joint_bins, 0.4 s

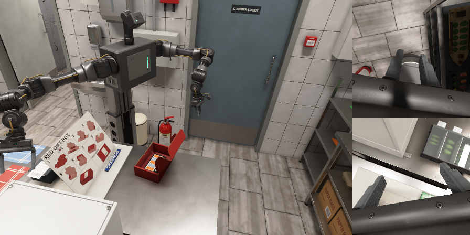R joints 105 110 -87 75 -71 -14 -99, 259 -882 1186, 38 -40 -83, -56 -82 13, 100. L joints 88 28 -105 106 -71 -17 -12, 526 180 1032, 21 -3 -98, 2 -100 4, 30. Torso joints 907. Base. Camera 1173 -1037 1930, -47 68 -57, 81 59 4

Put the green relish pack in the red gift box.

140 138 104 92 130 131 168 233 128 128 128 128 128 128 128 69 128 128 128 128
